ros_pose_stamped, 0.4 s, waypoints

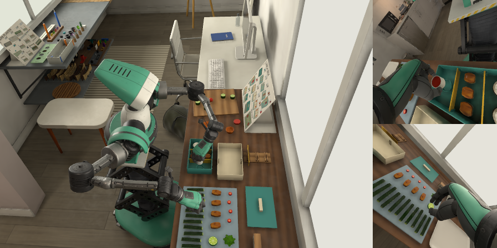R 372 -456 1056, 0 0 -100, 98 17 -1, 13, tips 15 33 125, 24 61 125, 6 61 125, -10 40 66, -21 39 59. L 369 -94 943, 0 -1 -100, 74 67 0, 19, tips 15 -24 124, 15 -70 125, 7 -45 63, -10 -42 56, -22 -42 51. Base. Camera 486 -1142 2214, -12 72 -69, 99 9 -7
right_pose: {position: {x: 0.3718, y: -0.4563, z: 1.0563}, orientation: {x: -0.642, y: -0.766, z: 0.003, w: 0.000}}
right_gripper: {position: 0.0127}
right_thumb: {thumb_x: 0.0150, thumb_y: 0.0332, thumb_z: 0.1248}
right_index: {index_x: 0.0236, index_y: 0.0606, index_z: 0.1255}
right_middle: {middle_x: 0.0062, middle_y: 0.0611, middle_z: 0.1253}
right_ring: {ring_x: -0.0096, ring_y: 0.0403, ring_z: 0.0656}
right_little: {little_x: -0.0214, little_y: 0.0394, little_z: 0.0592}
left_pose: {position: {x: 0.3690, y: -0.0935, z: 0.9427}, orientation: {x: 0.406, y: 0.914, z: -0.003, w: 0.004}}
left_gripper: {position: 0.0186}
left_thumb: {thumb_x: 0.0150, thumb_y: -0.0238, thumb_z: 0.1241}
left_index: {index_x: 0.0152, index_y: -0.0697, index_z: 0.1252}
left_middle: {middle_x: 0.0067, middle_y: -0.0451, middle_z: 0.0626}
left_ring: {ring_x: -0.0100, ring_y: -0.0420, ring_z: 0.0560}
left_little: {little_x: -0.0219, little_y: -0.0415, little_z: 0.0508}
base: {forward: 0.0000, left: 0.0000, turn_left: 0.000}

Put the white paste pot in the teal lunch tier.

right_pose: {position: {x: 0.3713, y: -0.4565, z: 1.0564}, orientation: {x: -0.642, y: -0.766, z: 0.003, w: 0.000}}
right_gripper: {position: 0.0130}
right_thumb: {thumb_x: 0.0150, thumb_y: 0.0330, thumb_z: 0.1249}
right_index: {index_x: 0.0236, index_y: 0.0605, index_z: 0.1255}
right_ring: {ring_x: -0.0096, ring_y: 0.0404, ring_z: 0.0653}
right_little: {little_x: -0.0212, little_y: 0.0394, little_z: 0.0593}
left_pose: {position: {x: 0.3701, y: -0.0932, z: 0.9275}, orientation: {x: 0.405, y: 0.914, z: -0.004, w: 0.005}}
left_gripper: {position: 0.0034}
left_thumb: {thumb_x: 0.0153, thumb_y: -0.0324, thumb_z: 0.1223}
left_index: {index_x: 0.0162, index_y: -0.0619, index_z: 0.1238}
left_ring: {ring_x: -0.0105, ring_y: -0.0415, ring_z: 0.0567}
left_little: {little_x: -0.0213, little_y: -0.0417, little_z: 0.0514}
base: {forward: 0.0000, left: -0.0001, turn_left: 0.000}
